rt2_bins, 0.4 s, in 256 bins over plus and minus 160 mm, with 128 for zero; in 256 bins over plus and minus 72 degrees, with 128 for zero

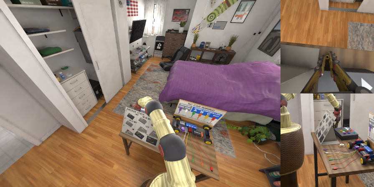R 778 279 38, 9 33 -94, 97 -25 1, 13. Base. Camera 66 195 1021, 75 0 -66, 0 -100 0

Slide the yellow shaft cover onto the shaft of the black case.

0 130 126 137 128 128 128 236 128 128 128
